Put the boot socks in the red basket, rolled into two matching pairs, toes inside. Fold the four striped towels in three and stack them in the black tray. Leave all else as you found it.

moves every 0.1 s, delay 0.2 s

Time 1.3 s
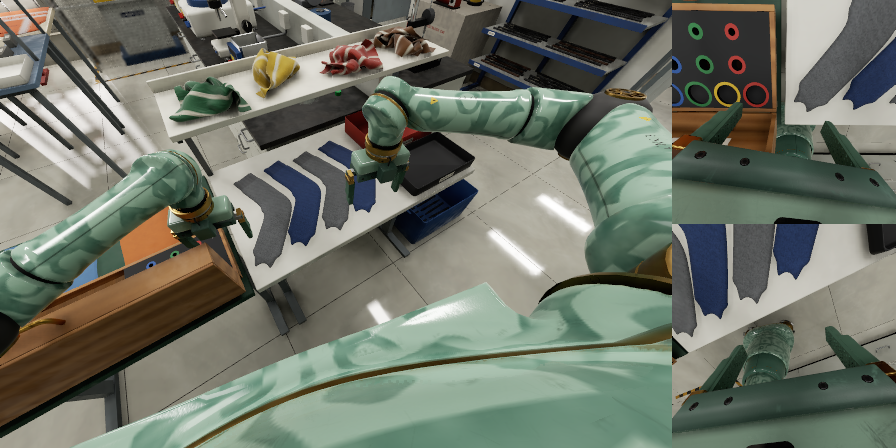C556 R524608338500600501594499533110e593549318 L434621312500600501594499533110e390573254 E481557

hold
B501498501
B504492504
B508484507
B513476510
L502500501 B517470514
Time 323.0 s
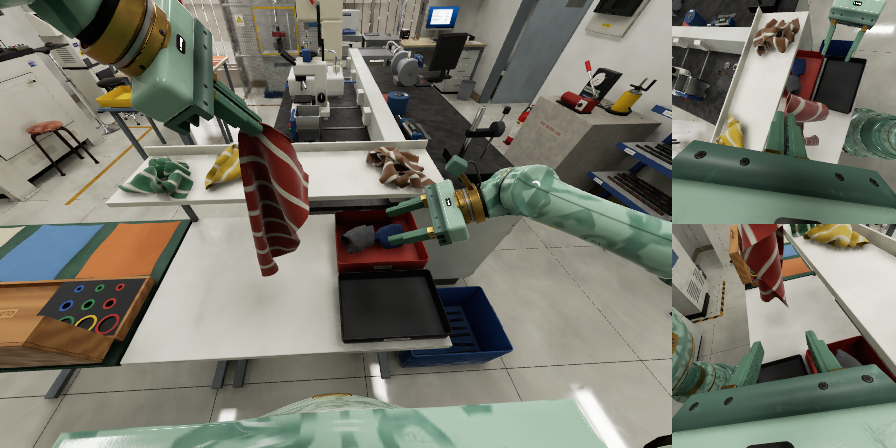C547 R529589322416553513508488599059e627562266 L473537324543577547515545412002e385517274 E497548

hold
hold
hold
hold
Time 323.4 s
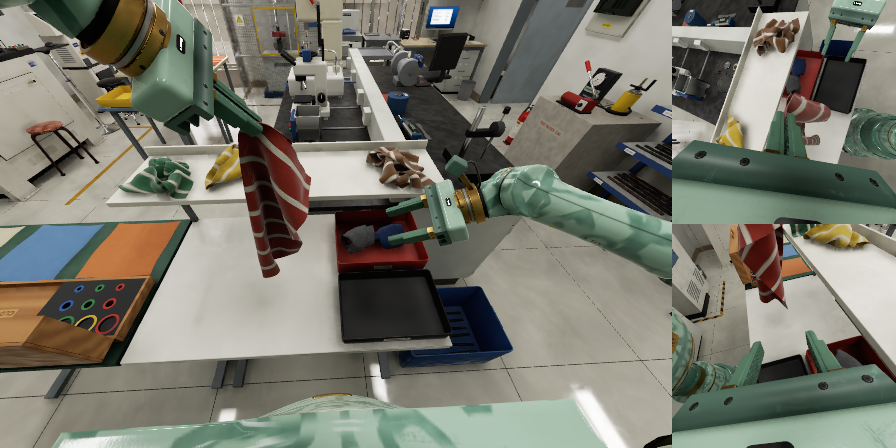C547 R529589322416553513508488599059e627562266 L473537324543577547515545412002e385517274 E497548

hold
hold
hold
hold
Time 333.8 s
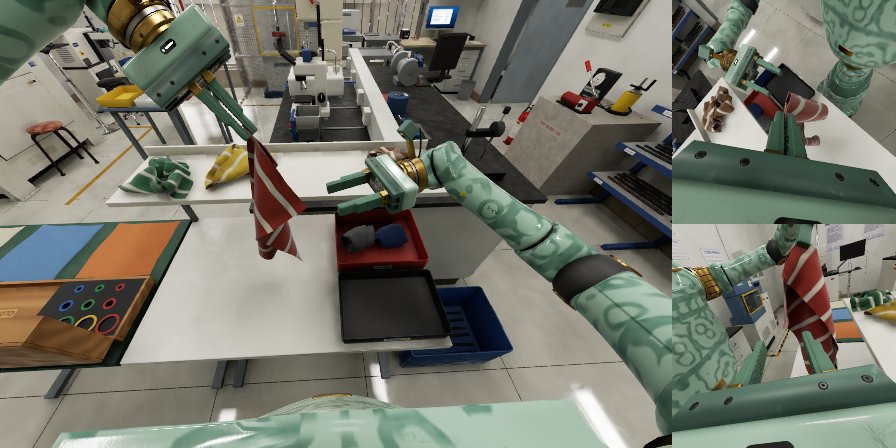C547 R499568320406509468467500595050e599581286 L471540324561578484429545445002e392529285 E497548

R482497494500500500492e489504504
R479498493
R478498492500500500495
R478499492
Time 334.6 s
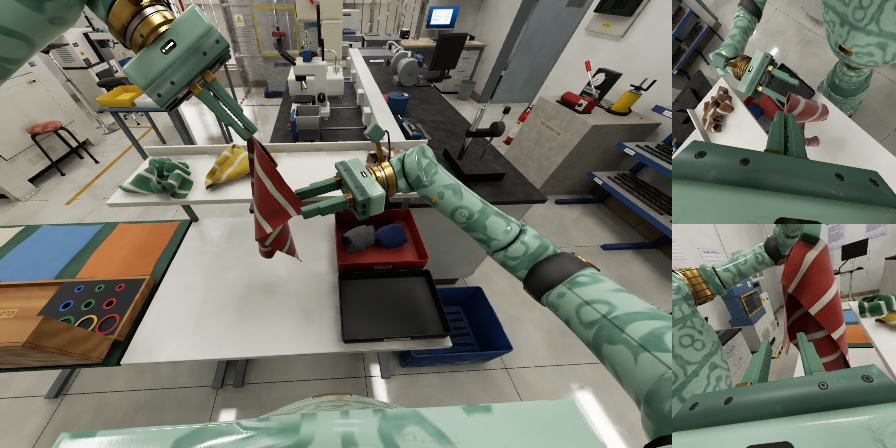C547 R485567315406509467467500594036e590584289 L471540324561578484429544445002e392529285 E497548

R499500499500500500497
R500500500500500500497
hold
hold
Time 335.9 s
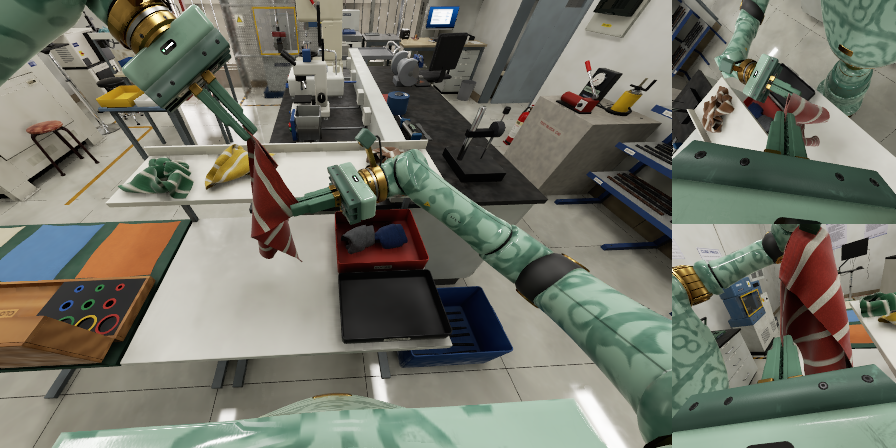C547 R482569315406509467467500594002e588585289 L471540324561577484429545445002e392529285 E497548

R500500500
hold
hold
hold
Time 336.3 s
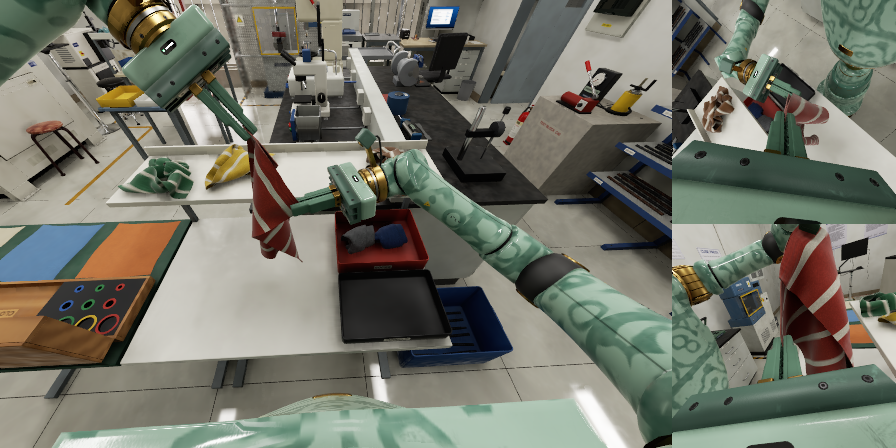C547 R482569315406509467467500594002e588585289 L471540324561577484429545445002e392529285 E497548

hold
hold
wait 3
R502499499501501498500 L500501499500499500500
R504499500502502496500 L501502499499497500500
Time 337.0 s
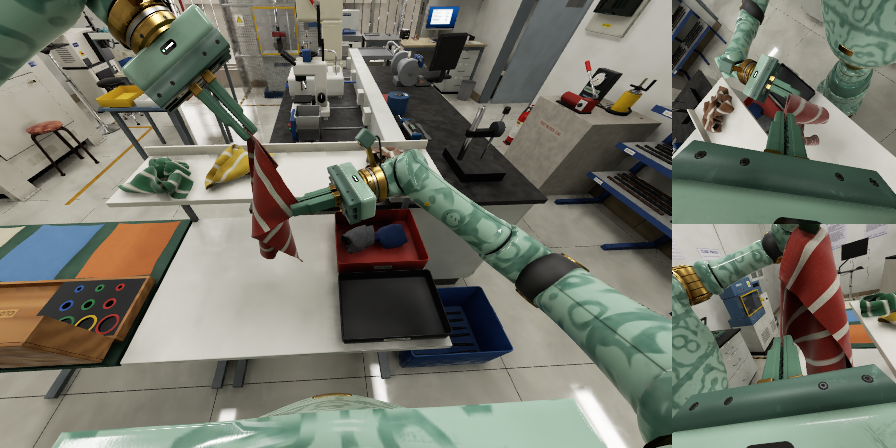C547 R482569315406509467467500594002e587585289 L471540324561577484429545445002e392529285 E497548

R508498500503503493500 L502504498498493501500
R511498500503504491500 L503506497498490501500
R514497501504505489500 L503508497498488501500
R514497501505505488500 L503509497498487502500
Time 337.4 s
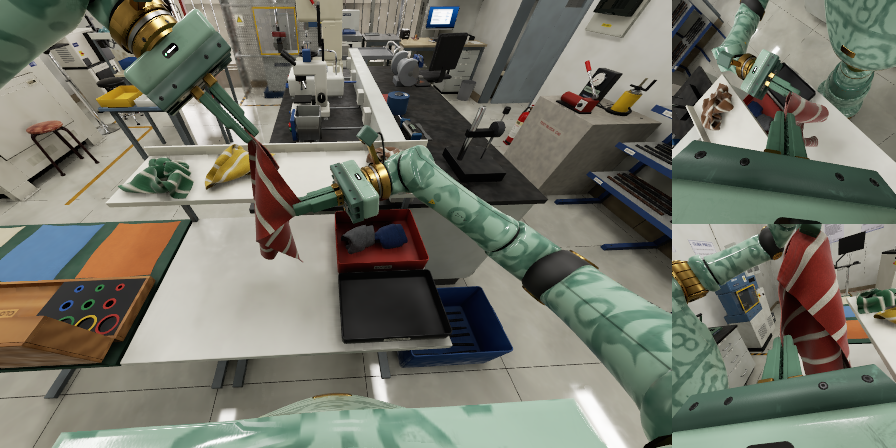C547 R484569315406515470470500595002e590582290 L471541323562578486432543441002e391530285 E497548

R515497501505505487500 L502509497497487502500
R515497502505506487500 L502509497497487502500
R515497502505506487500 L503509497497486502500
R515497501505505488500 L503508496498486502500
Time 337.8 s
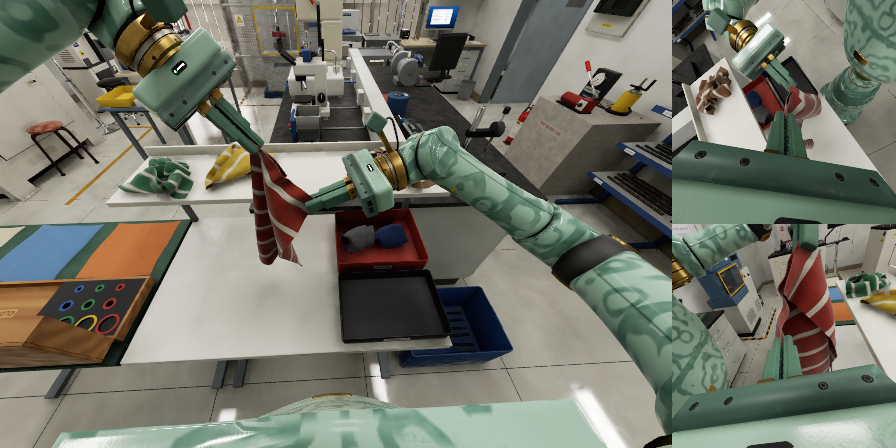C547 R490568316408532479477498597002e598573291 L472545323562579495443540428002e388531282 E497548

R516497501505505488500 L502508496498487501500
R516497501505506488500 L502509497497487501500
R516496501505506487500 L502510497497487502500
R516496502505505487500 L502509497497487502500
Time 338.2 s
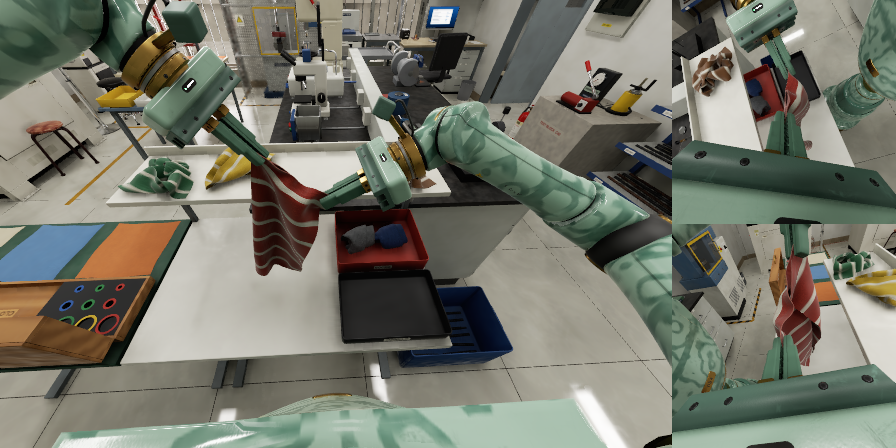C547 R496566317414550489484495599002e604563292 L473549321560580504458536417002e385531280 E497548

R516497502505505487500 L502508497497487502500
R516497501505506488500 L502509497497487502500
R517496502505506488500 L502509496498486502500
R517495502505505487500 L503509496498486501500
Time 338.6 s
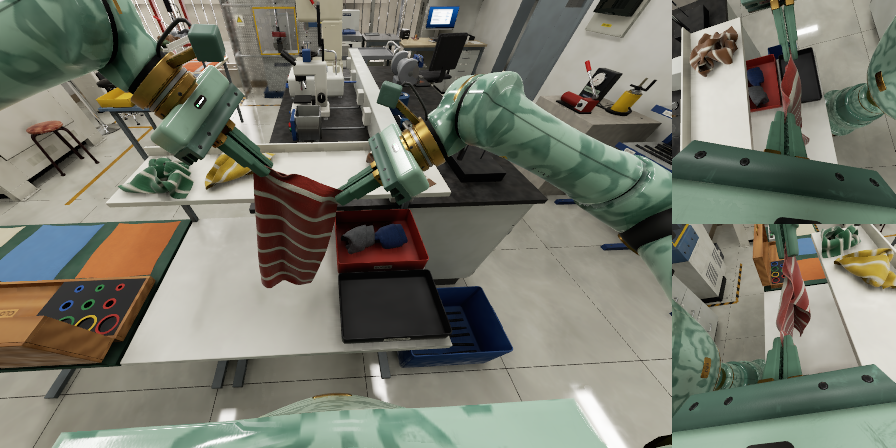C547 R503565318424565500491490599002e608553292 L474553320556582511474531408002e384530278 E497548

R517496502505505487500 L502509497498487501500
R517496501505506487500 L501509497497487502500e501492499
R518496502505506488500 L499508497497487503500e501491499
R519496502504505488500 L497507498498488503500e500491498
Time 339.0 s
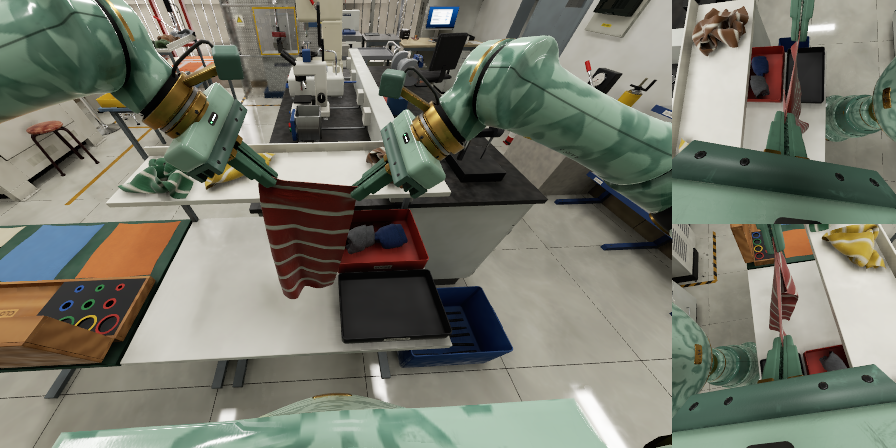C547 R510563319437577511497484599002e609544292 L476557319552583519492527404002e384529278 E497548

R517496502503504490500 L495506499499491504500e501493499
R513497501502503493500 L493504500499494504500
R510498501 L492503501499496504500
R509498502501501497500
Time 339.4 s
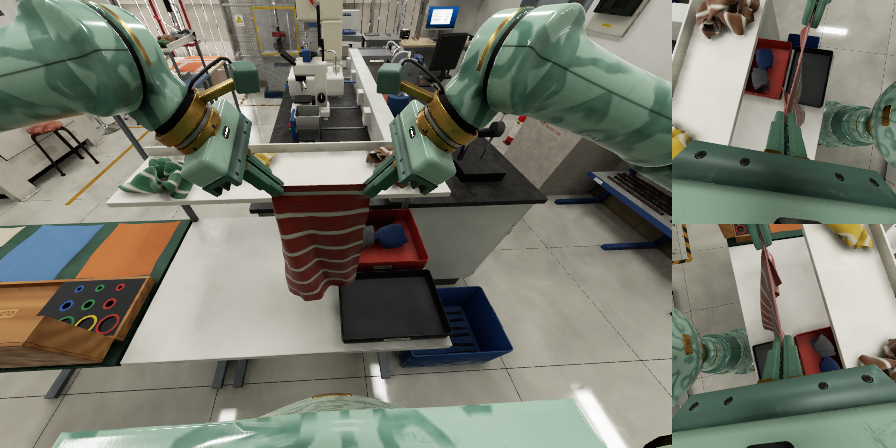C547 R515562319449584519501478598002e609537292 L478560318549584524507523403002e385526278 E497548

hold
hold
hold
R508499501
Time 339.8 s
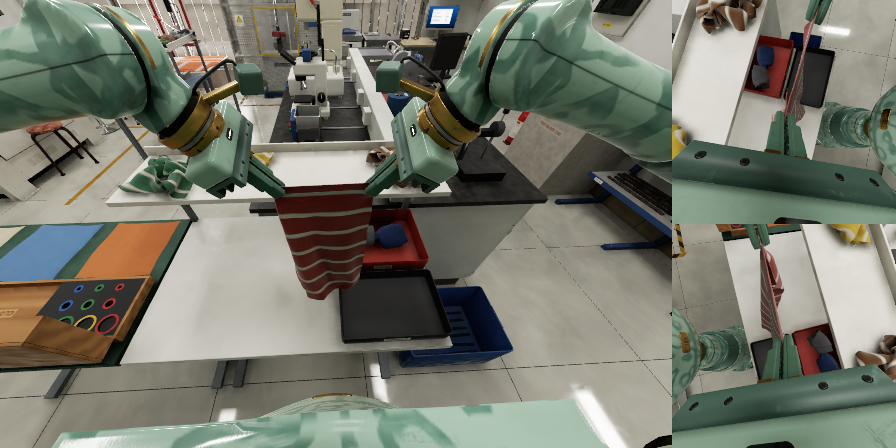C547 R515561319451585520502477597002e609536292 L478561317548584524510522403002e385526278 E497548

hold
hold
hold
hold
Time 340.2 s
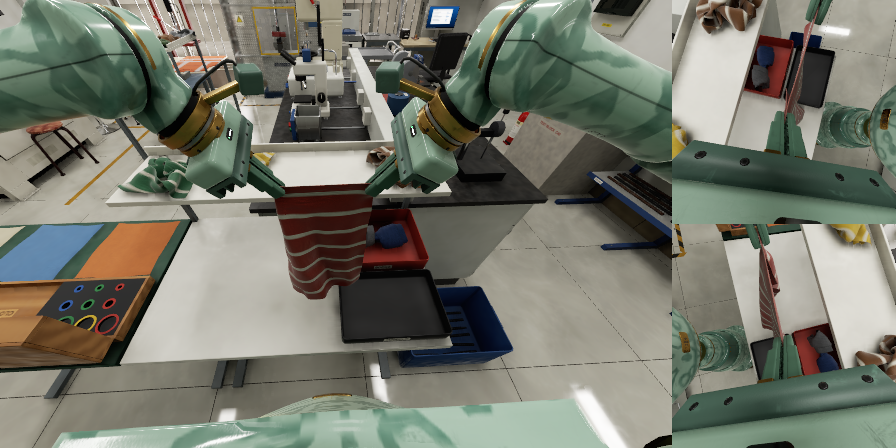C547 R515561319451585521502477597002e609536292 L478561317548584524510522403002e385526278 E497548

hold
hold
hold
hold
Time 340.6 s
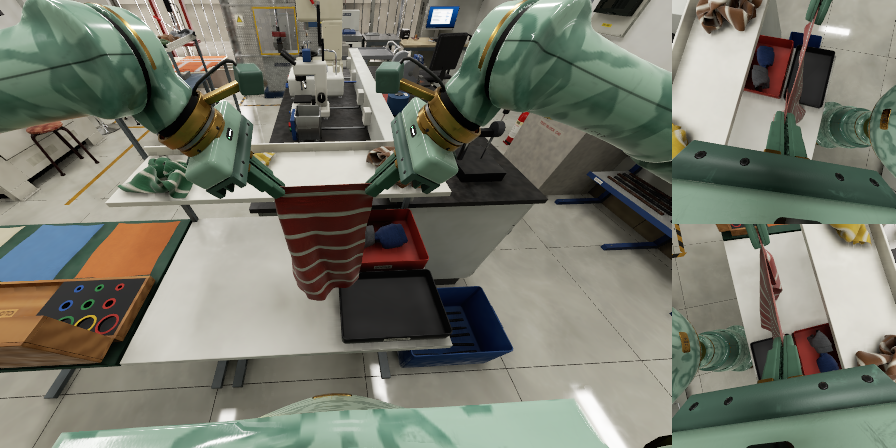C547 R515561319451585521502477597002e609536292 L478561317548584524510522403002e385526278 E497548

hold
hold
hold
hold
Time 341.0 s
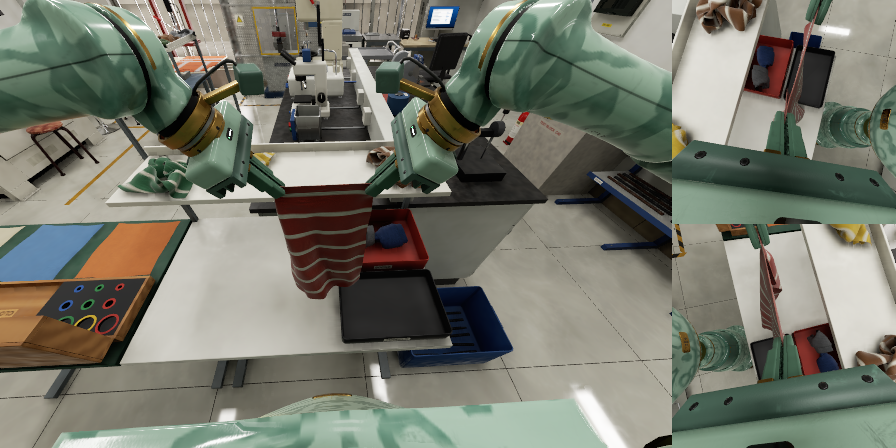C547 R515561319451585521502477597002e609536292 L478561317548584524510522403002e385526278 E497548

hold
hold
hold
hold
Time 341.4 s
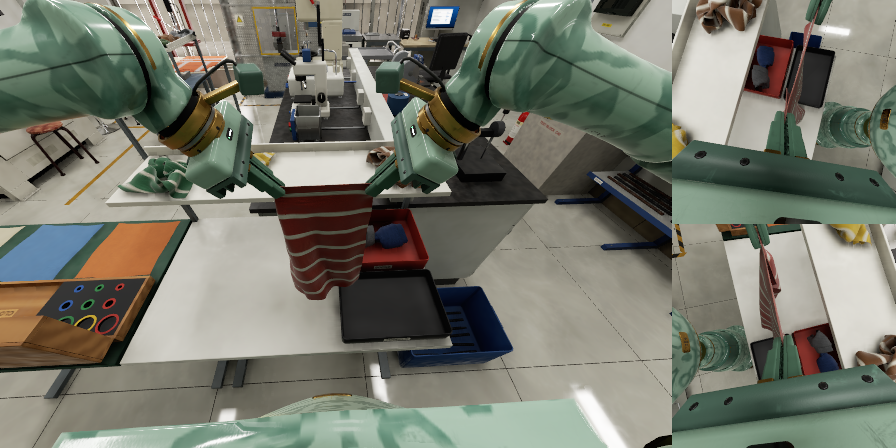C547 R515561319451585521502477597002e609536292 L478561317548584524510522403002e385526278 E497548

hold
hold
hold
hold
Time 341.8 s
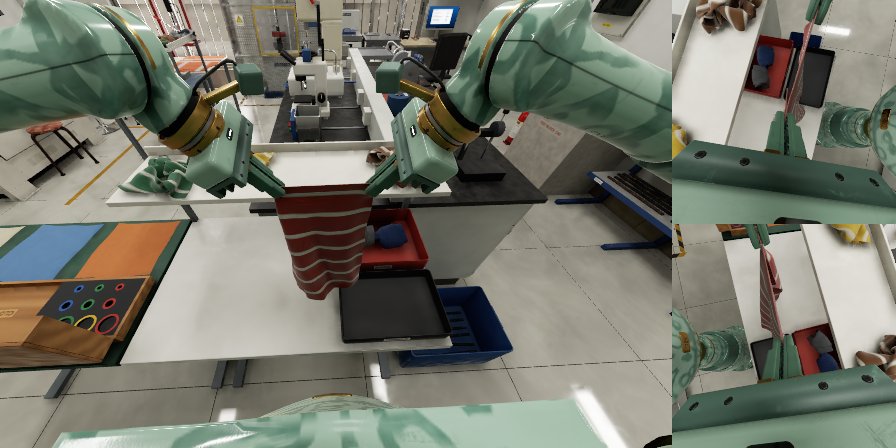C547 R515561319451585521502477597002e609536292 L478561317548584524510522403002e385526278 E497548

hold
hold
hold
hold
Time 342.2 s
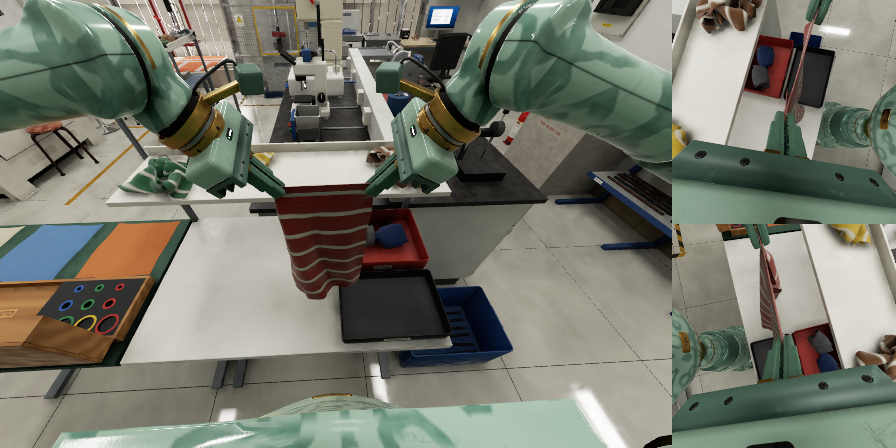C547 R515561319451585521502477597002e609536292 L478561317548584524510522403002e385526278 E497548

hold
R507498501 L492500501
R505498501 L494500501
R503499501 L496500501
R501499500 L498499501
R500498500 L499499501
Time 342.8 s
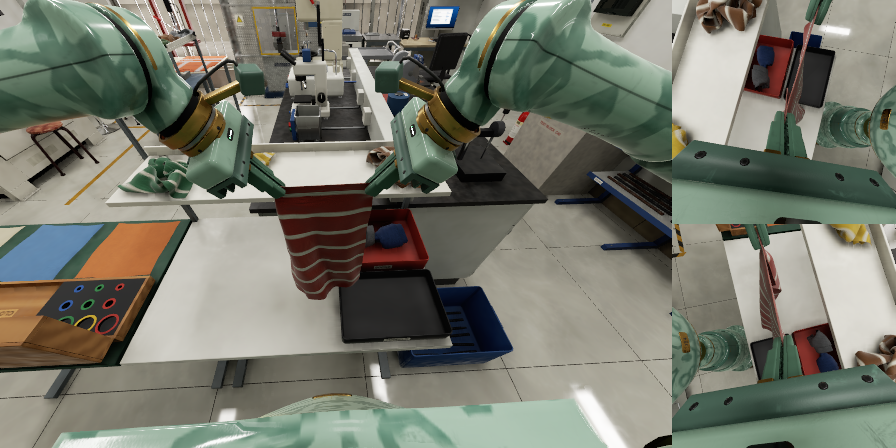C547 R515561319452585521502477597002e609536292 L479561317547585524510522403002e385526279 E497548

R499498499 L500499501
hold
L499500500
R500500500
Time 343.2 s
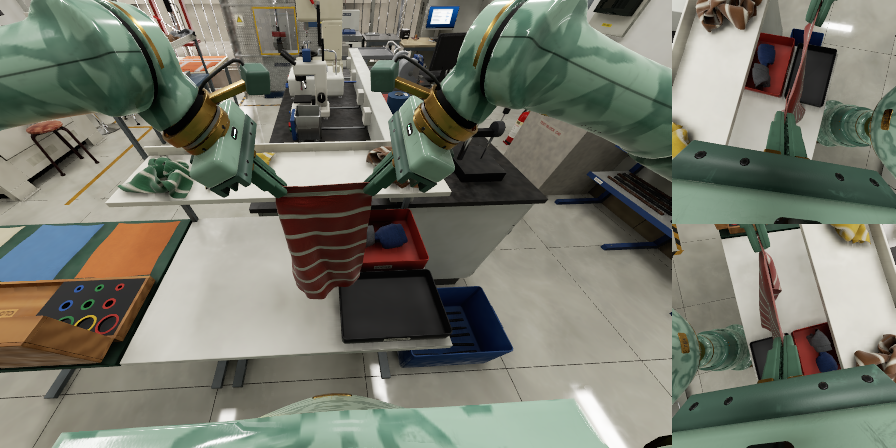C547 R515561319453586521502477597002e608535293 L479561318546586525510523403002e387525280 E497548

hold
hold
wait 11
R500498499500500499500 L499500500500500498500
R499496500501500498500 L500501500500501496500
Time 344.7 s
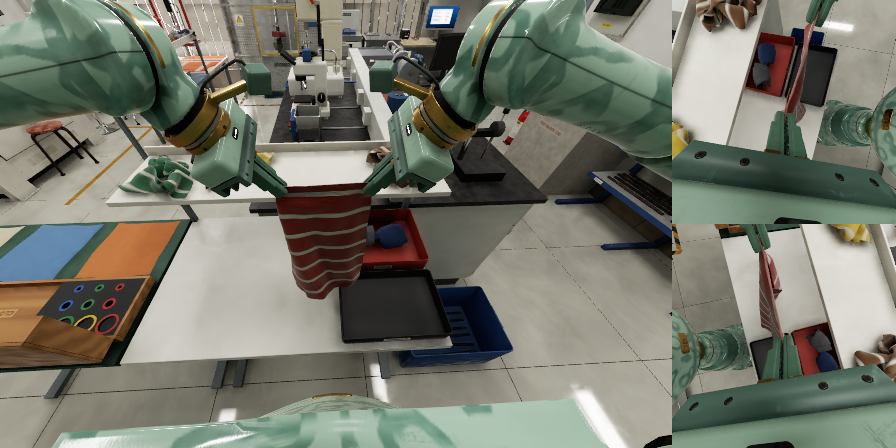C547 R515561319453586521502477597002e608535293 L479561318545586525510523403002e387524280 E497548

R498492500502500497500 L501503500499501493500
R497489500503501495500 L502504501498501489500
R496488500504502494500 L503504501498501487500
R495488501504502494500 L503504501498501486500
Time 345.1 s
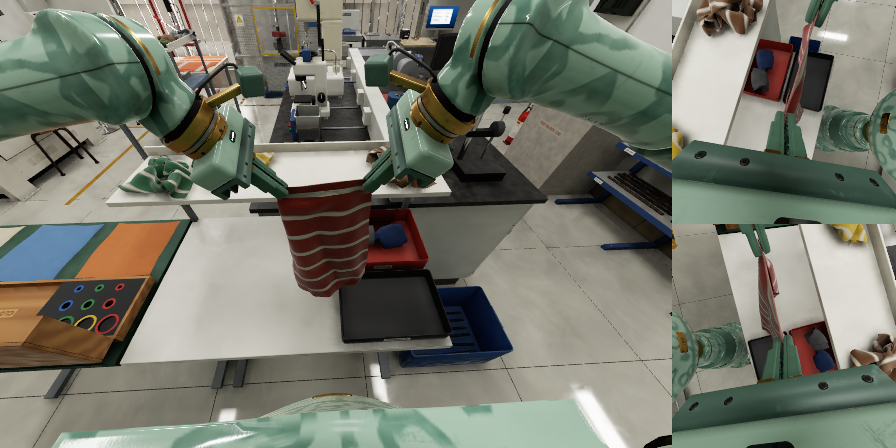C547 R514559320456587523502475597002e606533294 L480562318552582523511521403002e385527279 E497548

R496487501504501494500 L504504500498501486500
R496487501503501494500 L504504500498501486500
R496488501503501494500 L504505501498501486500
R496489501504502494500 L505504501498500486500
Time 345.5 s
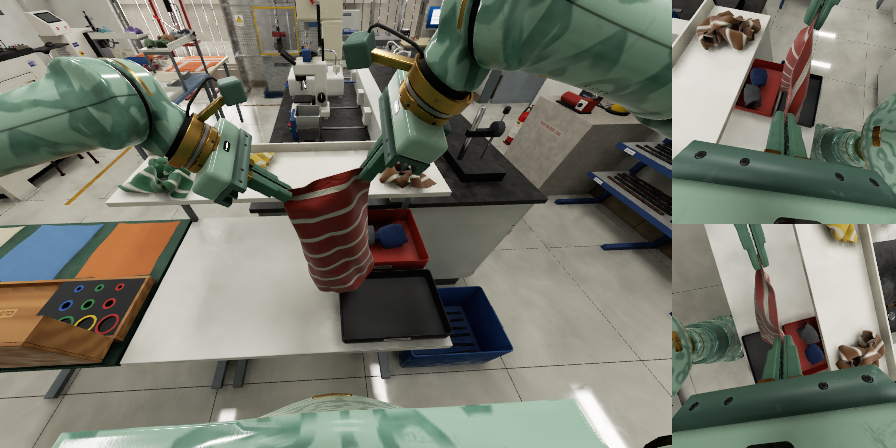C547 R512554320465589529501470595002e601525296 L481564319568571520513515402002e381536275 E497548

R496489501504502494500 L506505502497500486500
R496490500504502494500 L507504502498501486500
R497491501504501494500 L507505502498501486500
R497490501504501494500 L507504501498501486500
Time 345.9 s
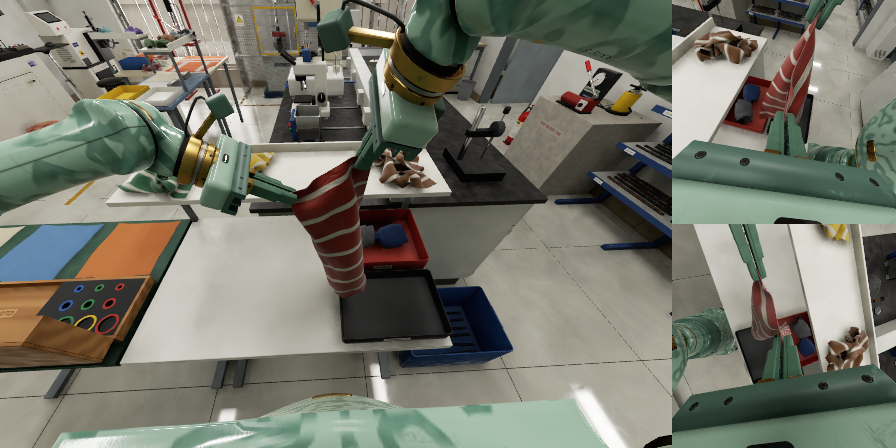C547 R511549321474590534501465594002e596517297 L484566319581556517515508401002e378545272 E497548

R496490501504502495500 L506504501498501486500
R496491501504502495500 L505504502498500487500
R497493500502501496500 L504503502498500491500
R499496500501500497500 L503502501499500494500
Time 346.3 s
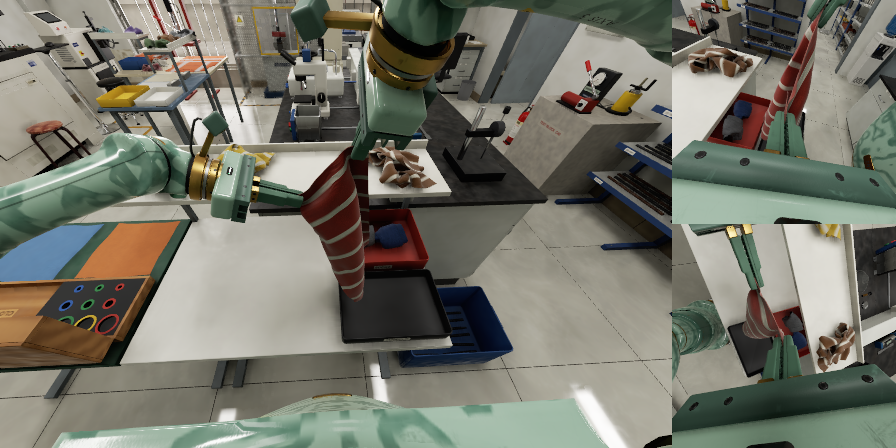C547 R509545321483590540500459591002e589509296 L486568321592537514515502401002e378556270 E497548

R500497500501500499500
hold
hold
hold
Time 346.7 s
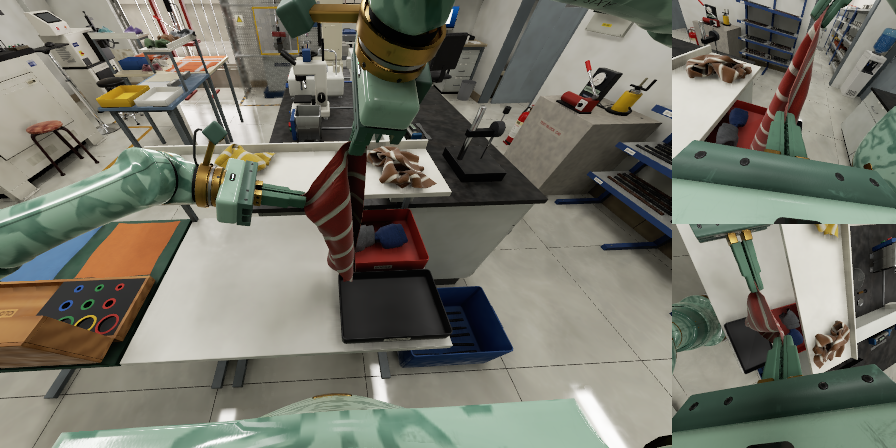C547 R508544322485590541499458591002e587507296 L487568321594532514515500401002e378559269 E497548

hold
hold
L500500499500500500522
hold
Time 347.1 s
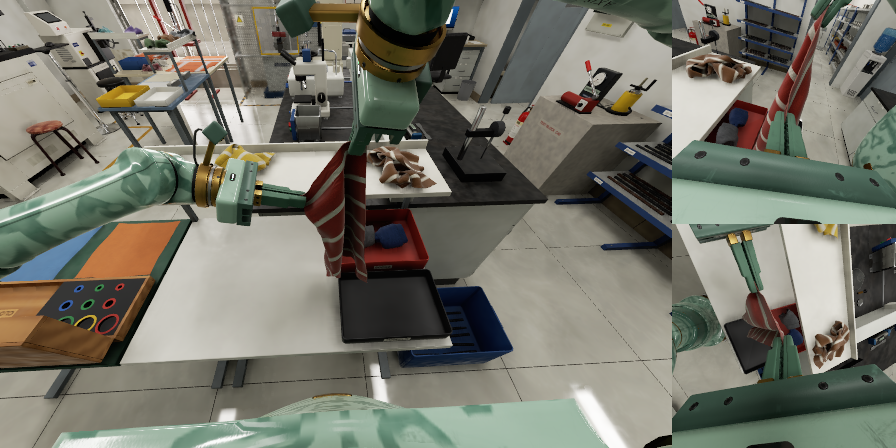C547 R508544322485590541499458591002e587507296 L487568321594532514515500401002e378559269 E497548

hold
hold
L499499499500500500520
L498499499
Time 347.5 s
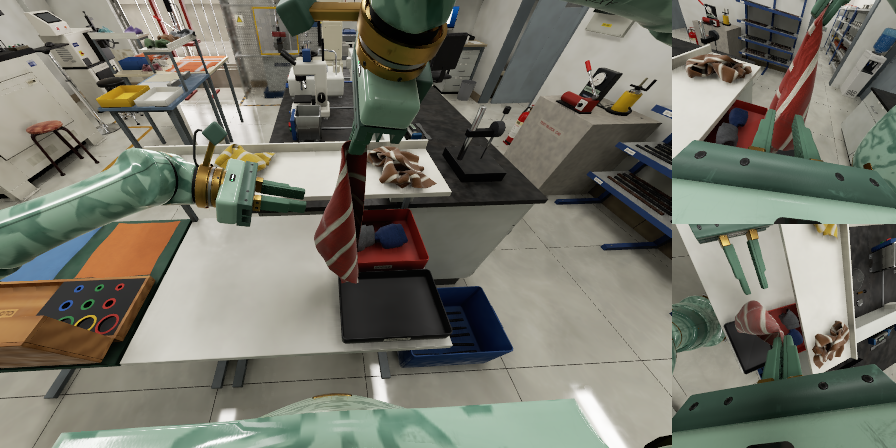C547 R508544322485590541499458591002e587507296 L487568321594532514515500401024e378559269 E497548

L494497498500500500505
L488495498
L481495497
L476497496
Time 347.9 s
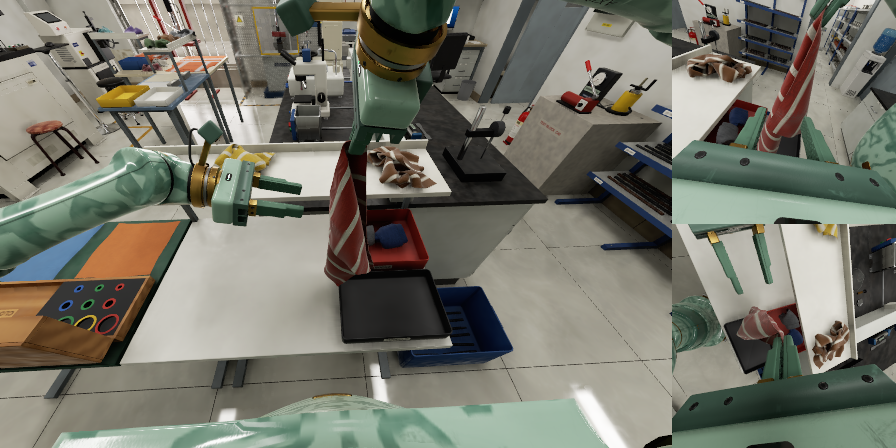C547 R508544321485590541499458591002e587507296 L484567320594532514515500401050e377559267 E497548

L474501495e488495481
L476507495
L482510497
L489511498
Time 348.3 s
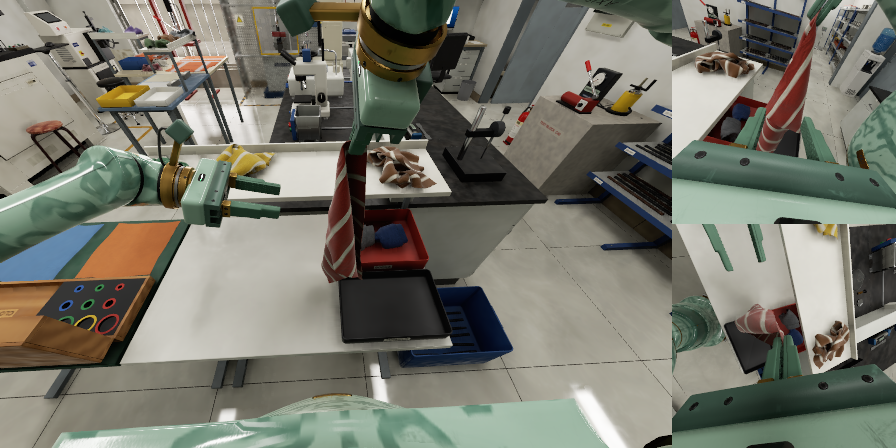C547 R508544322485590541499458591002e587507296 L475567319594532514515500401050e373558261 E497548

L495508499
hold
hold
hold
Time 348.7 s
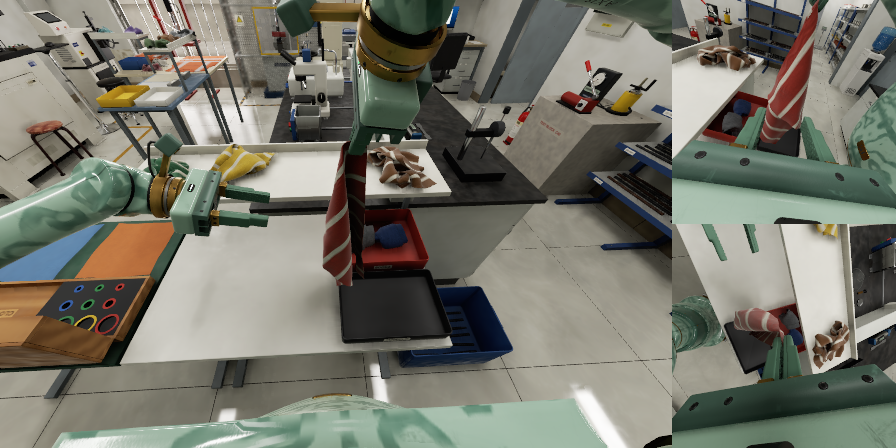C547 R508544322485590541499458591002e587507296 L471571318594532514515500401050e371558257 E497548

L500500500
hold
hold
hold
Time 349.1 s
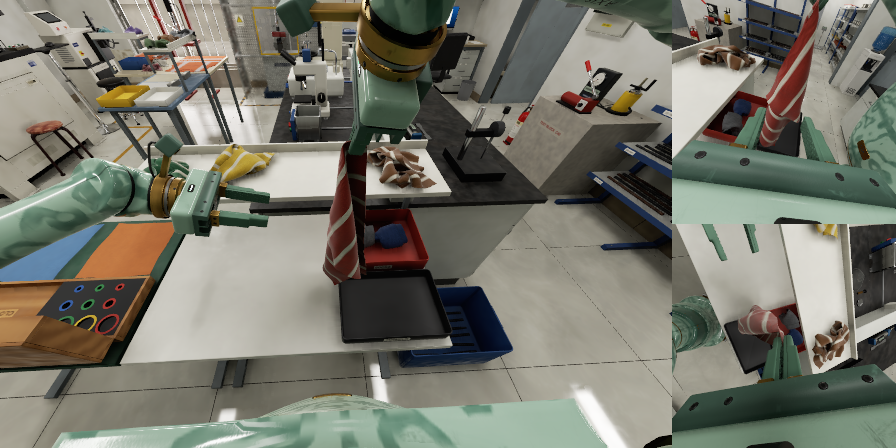C547 R508544322485590541499458591002e587507296 L471572318594532514515500401050e371558257 E497548

hold
hold
hold
hold
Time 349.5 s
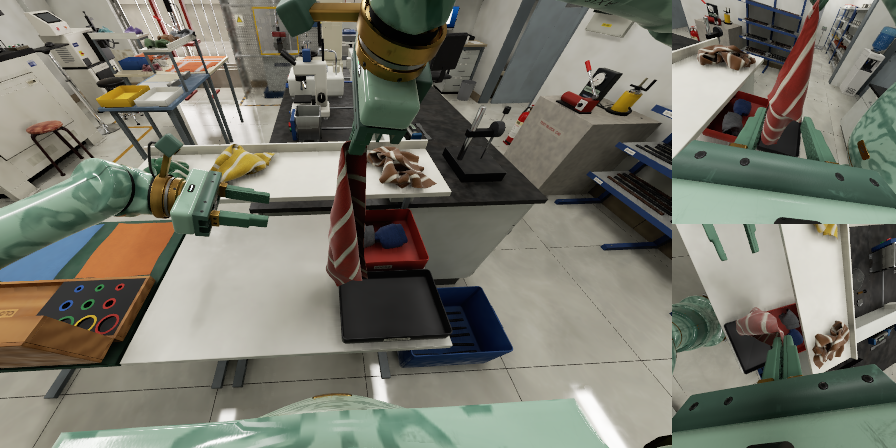C547 R508544322485590541499458591002e587507296 L471572318594532514515500401050e371558257 E497548

hold
hold
hold
hold
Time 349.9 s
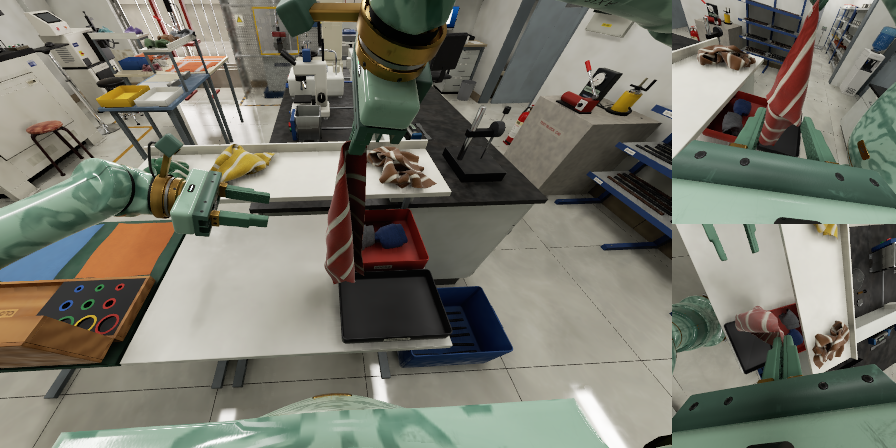C547 R508544322485590541499458591002e587507296 L471572318594532514515500401050e371558257 E497548

hold
hold
hold
hold
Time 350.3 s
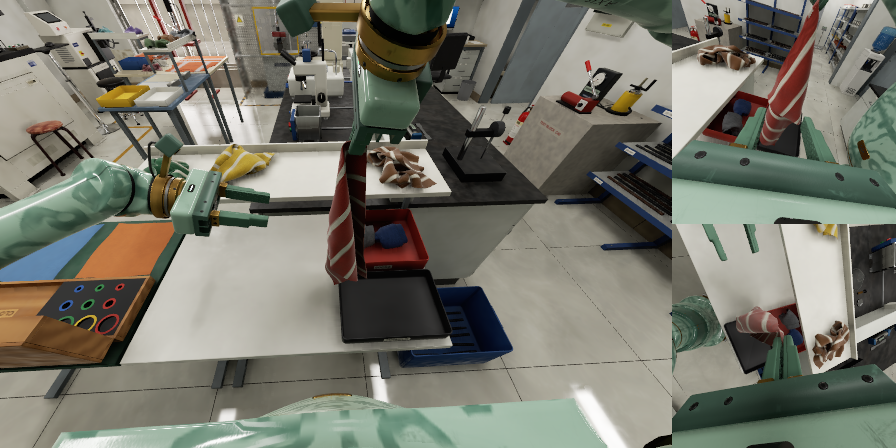C547 R508544322485590541499458591002e587507296 L471572318594532514515500401050e371558257 E497548

hold
hold
hold
hold
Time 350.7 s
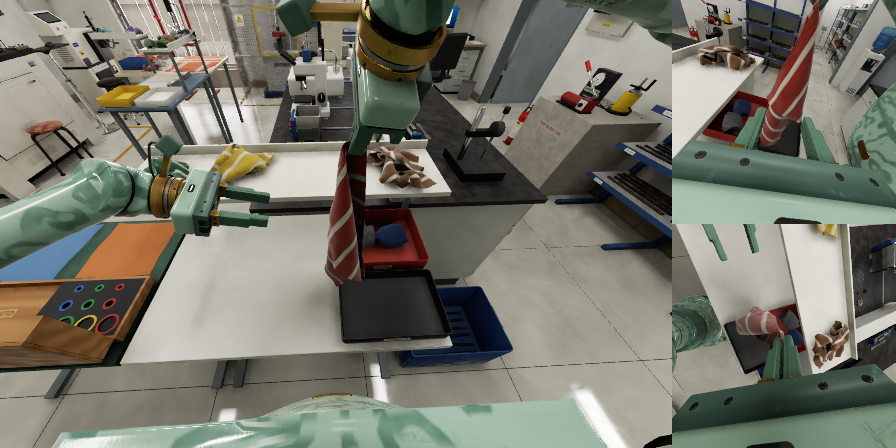C547 R508544322485590541499458591002e587507296 L471572318594532514515500401050e371558257 E497548

hold
hold
hold
hold
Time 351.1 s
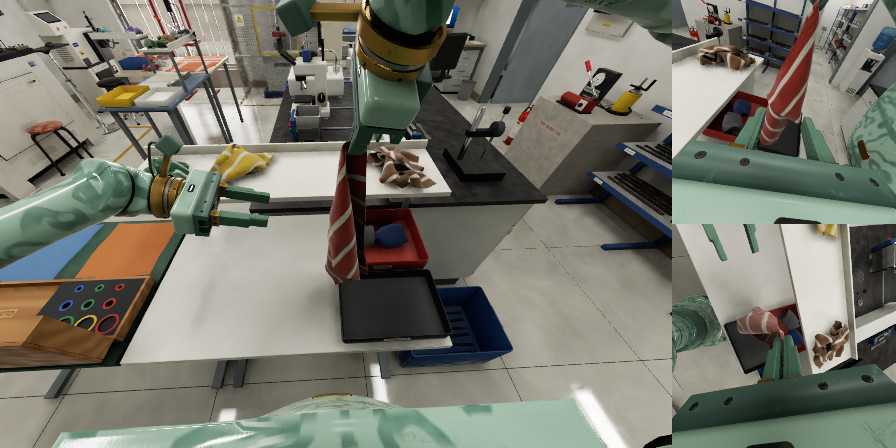C547 R508544322485590541499458591002e587507296 L471572318594532514515500401050e371558257 E497548

hold
hold
hold
hold
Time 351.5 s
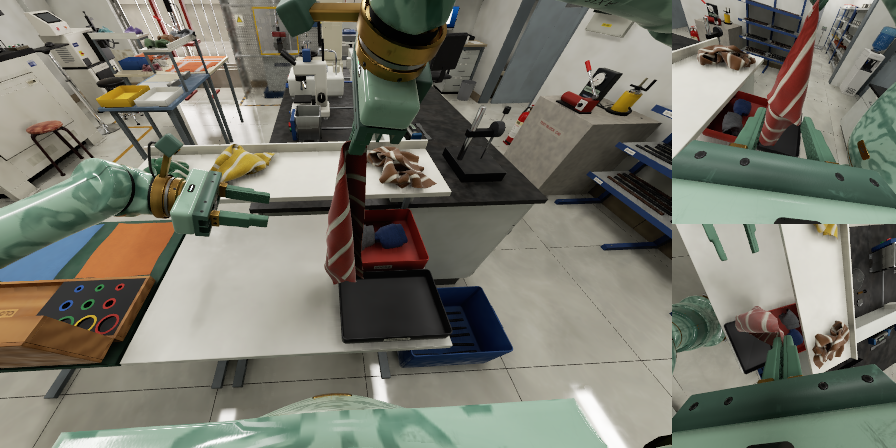C547 R508544322485590541499458591002e587507296 L471572318594532514515500401050e371558257 E497548

hold
hold
hold
hold
